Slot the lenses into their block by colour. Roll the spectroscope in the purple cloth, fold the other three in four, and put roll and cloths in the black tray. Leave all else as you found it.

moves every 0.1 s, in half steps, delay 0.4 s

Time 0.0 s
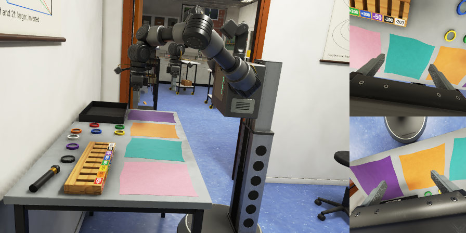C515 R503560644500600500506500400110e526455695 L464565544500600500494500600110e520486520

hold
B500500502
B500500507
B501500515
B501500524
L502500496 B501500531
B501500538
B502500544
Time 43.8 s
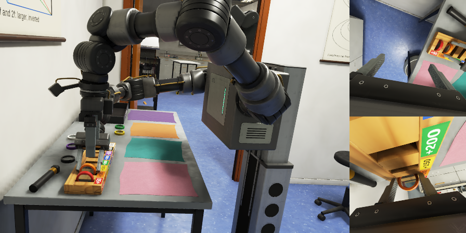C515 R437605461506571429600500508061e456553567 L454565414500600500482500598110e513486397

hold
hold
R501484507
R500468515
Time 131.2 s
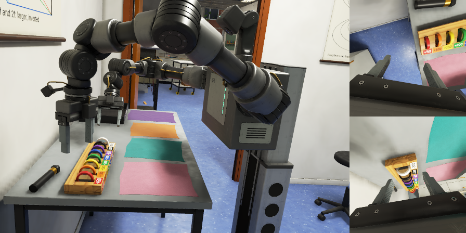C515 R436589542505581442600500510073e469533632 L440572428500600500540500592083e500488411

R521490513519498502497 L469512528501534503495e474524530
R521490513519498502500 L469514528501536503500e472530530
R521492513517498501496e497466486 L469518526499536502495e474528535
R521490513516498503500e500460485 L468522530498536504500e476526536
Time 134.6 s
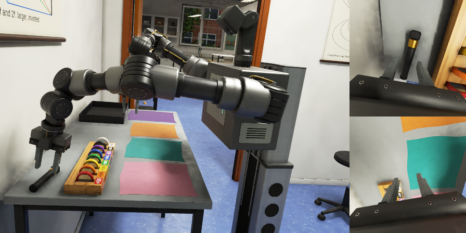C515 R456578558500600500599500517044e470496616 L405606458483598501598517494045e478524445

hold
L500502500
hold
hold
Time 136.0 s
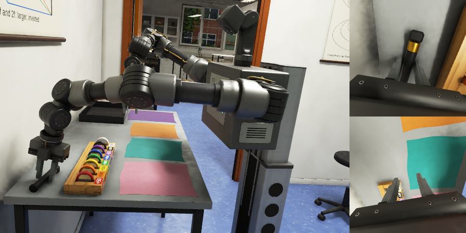C515 R456578558500600500599500517044e470496616 L404614458483599501598517494031e477531448

L500500500500500500504
hold
hold
hold
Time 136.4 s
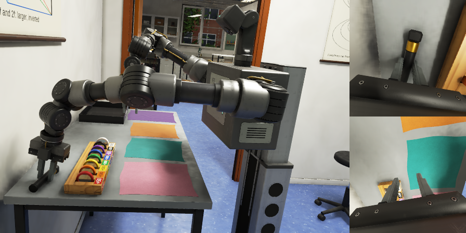C515 R456578558500600500599500517044e470496616 L404614458483599501598517494023e477531448

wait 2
L500482500
L502464501
L506444501
L512430503
L519422506
L530420511
L543432516501498498500
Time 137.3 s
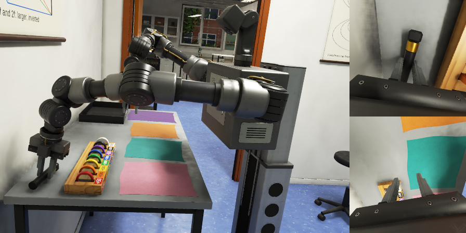C515 R456578558500600500599500517044e470496616 L404610458483599501598517494023e477528448

L557446520501496498500
L569466523501494498500
L579480525502492501500e525464441
L584492527502492501500
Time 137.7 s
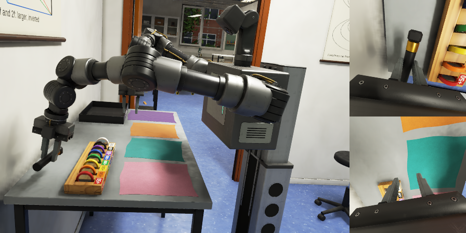C515 R456578558500600500599500517044e470496616 L408595459483598501598517494023e479515442

L588496529501492498500e520474463
L588498529501490498500e519470476
L590500529501490498500e517476481
L590502528501490498500e511488485
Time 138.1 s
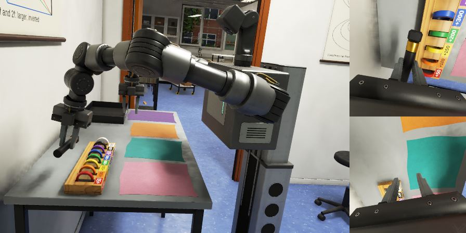C515 R456578558500600500599500517044e470496616 L422586464482598500598518498023e484506430

L590500528501490498500e512476497
L589500527501490498500e514464508
L590500529501490498500e510470513
L586500528501490498500
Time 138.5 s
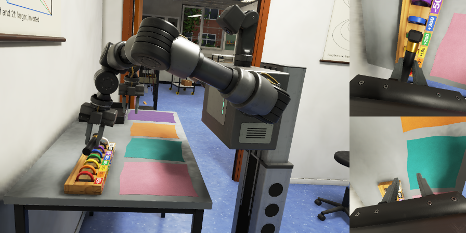C515 R456578558500600500599500517044e470496616 L441585470482598499598518505023e488500423

L575502523499492497500
L558502518499494497500
L542502514501494498500
L522500509
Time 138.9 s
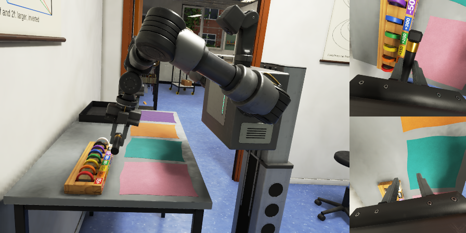C515 R456578558500600500599500517044e470496616 L460585475482598498598518512023e491494423

L509500504
hold
hold
hold
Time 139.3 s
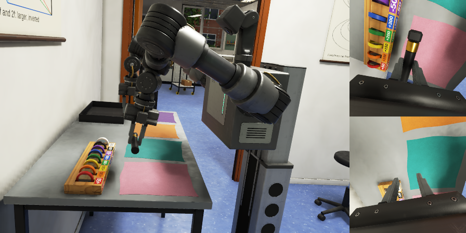C515 R456578558500600500599500517044e470496616 L473585479482598497597518517023e491492426

B500500504
B500500511
B499500519
B499500526
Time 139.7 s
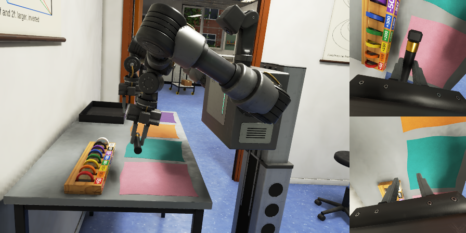C515 R456578558500600500599500517044e470496616 L474585480483598497597517518023e491492427

R502498496 L502498496 B499500534
B498500541
B498500547
R501500498 B498500553
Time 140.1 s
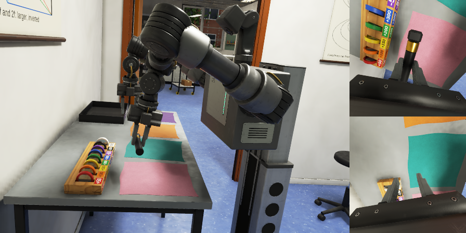C515 R455578554500600500598500521044e467496613 L475585476483599497596517521023e494492424

B498500559
L501500498 B498500564
B498500569
R501498498 B497500573
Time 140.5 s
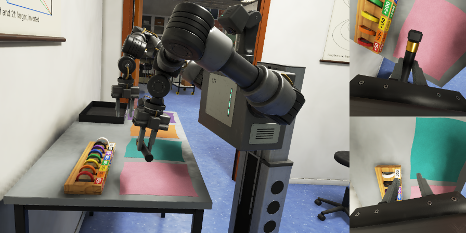C515 R452578537500600500594500533044e457496600 L483585463484598495593517534023e507492415

B497500577
B497500579
R503500499500498500500 B497500581
B497500583
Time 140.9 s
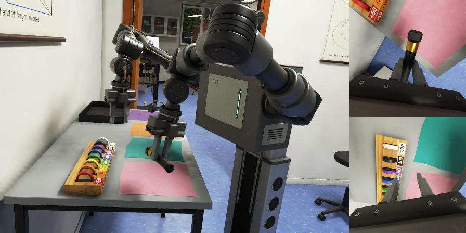C515 R452578512500600500586500551044e445496575 L497585446485599491584517551023e529492403

B497500583
B497500584
B497500584
B497500581
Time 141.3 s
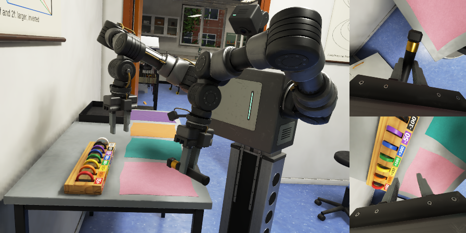C515 R459578482500600500570500571044e437496542 L518585429488599488569517570023e559492396

B497500580
R499498502 B497500577
B497500574
B497500569
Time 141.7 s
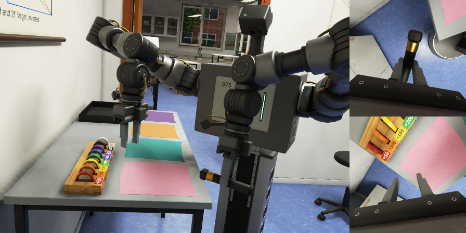C515 R473578454500600500550500586044e437496507 L544585417491599485549517585023e592492395

B497500563
R499500502 B498500558
B498500553
B498500547
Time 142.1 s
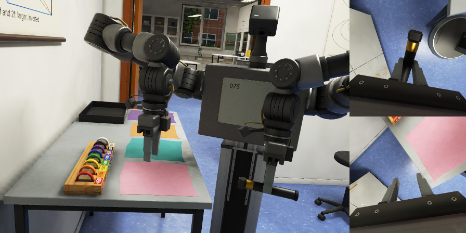C515 R492578432500600500529500596044e445496475 L570585413494599484529517594023e622492403

R499500502 B498500540
B499500533
R497500501 B499500526
B499500519
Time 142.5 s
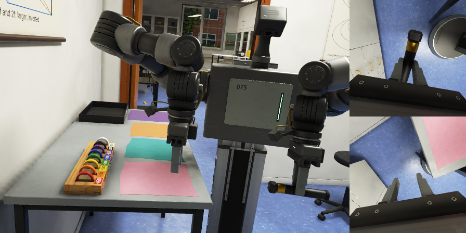C515 R509578420500600500512500599044e456496452 L589585413497598483512517598023e643492413

R497500501500502500500 L498500499 B499500511
hold
L497498501 B496500500
B490500499
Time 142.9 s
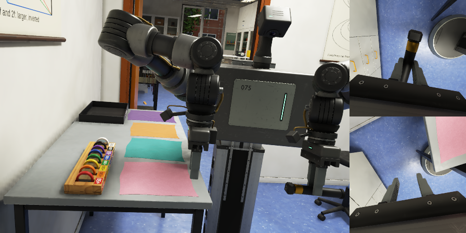C515 R519578414500600500503500600044e464496440 L599585415499598483503517598023e654492420

B483500500
B476500500
B469500501
B464500501
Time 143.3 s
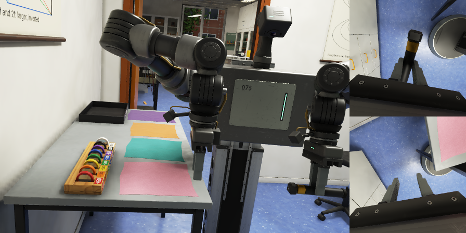C515 R520578414500600500502500600044e466496438 L600586416499599483501517599023e656492423

B459500501
B453500501
B448500501
B443500500
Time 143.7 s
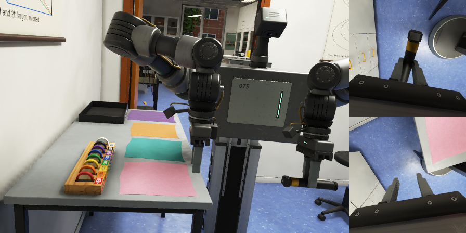C515 R520578426500600500503500600044e466496449 L600585428499599483502517599023e656492433

B439500500
B436500500
B433500500
L500500500 B431500500
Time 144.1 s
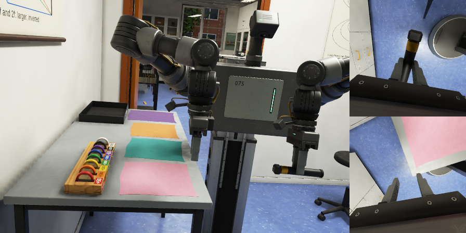C515 R521578446500600500502500600044e466496468 L601585449499599483501517599023e657492452

B430500500
B429500500
B427500500
B428500500
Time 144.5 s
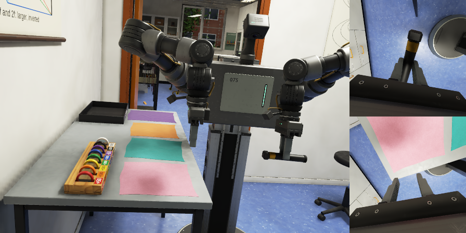C515 R521578475500600500502500600044e467496496 L601585477499599483501517599023e657492481

B428500500
B429500500
B432500500
B433500500
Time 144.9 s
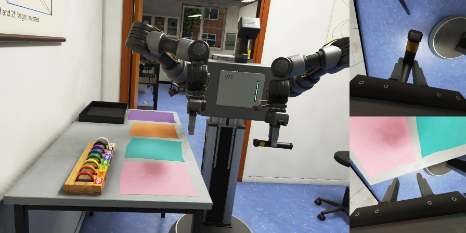C515 R522578507500600500502500600044e467496527 L602585509499598483501517598023e658492511

B437500500
B441500500
B445500500
B449500500
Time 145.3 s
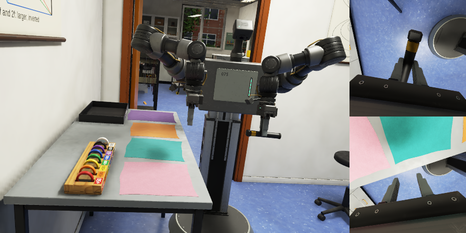C515 R522578538500600500502500600044e468496558 L602585540499598483501517598023e658492543

B455500500
B460500500
B465500500
B471500500
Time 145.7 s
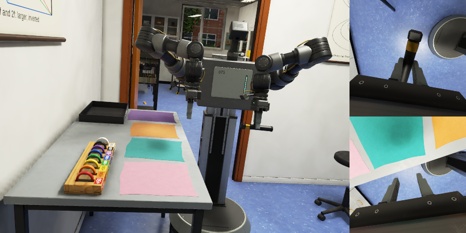C515 R523578563500600500502500600044e468496585 L603585565499598483501517598023e659492569

B478500500
B484500500
B491500500
B497500499
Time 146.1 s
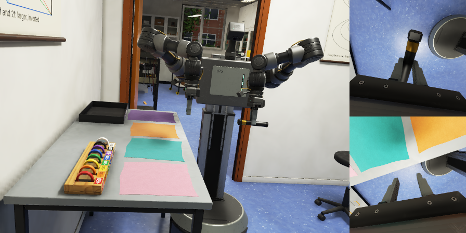C515 R523578580500600500502500600044e469496603 L603585582499598483501517598023e659492587

B500500495
B500500488
B499500480
R497498503 B499500473
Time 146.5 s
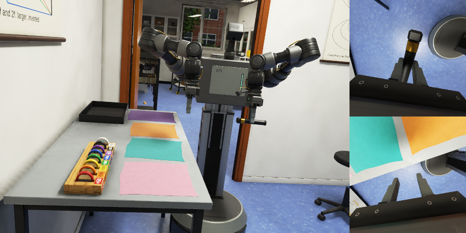C515 R523578586500600500502500600044e469496610 L603585588499598483501517598023e659492595

L497498503 B499500466
R497500501 B499500460
B499500454
B499500448
